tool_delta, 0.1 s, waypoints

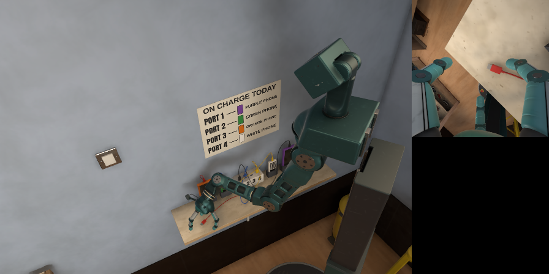R -172 1242 817, -22 96 -20, 79 29 55, 110, tips 0 -67 153, 54 31 153, -53 31 153. Base. Camera 1285, -8 65 76, 99 12 0

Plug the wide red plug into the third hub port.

R514516500507498487475t500510500i487492500m513492500
